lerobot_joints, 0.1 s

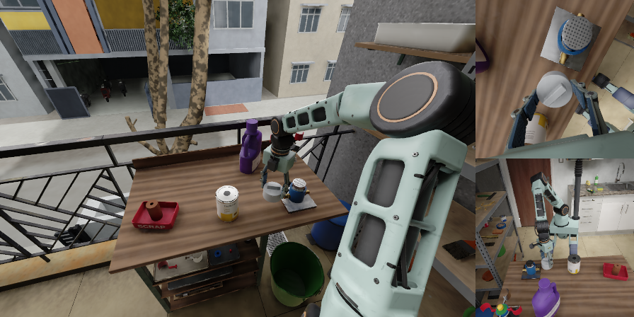R joints 39 35 46 101 -29 56 -120, 520 -44 102, 1 1 -100, -68 -74 -1, 76. Torso joints 233. Base. Camera 7 130 642, 80 -5 -60, -6 -100 0
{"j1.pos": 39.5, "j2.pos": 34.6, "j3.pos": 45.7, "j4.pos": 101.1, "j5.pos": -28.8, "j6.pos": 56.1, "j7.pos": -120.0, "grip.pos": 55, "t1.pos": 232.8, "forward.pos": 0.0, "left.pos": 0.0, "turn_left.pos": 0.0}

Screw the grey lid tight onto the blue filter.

{"j1.pos": 43.7, "j2.pos": 33.7, "j3.pos": 49.1, "j4.pos": 96.6, "j5.pos": -27.7, "j6.pos": 62.6, "j7.pos": -132.0, "grip.pos": 48, "t1.pos": 232.7, "forward.pos": -0.1, "left.pos": -0.1, "turn_left.pos": 0.0}
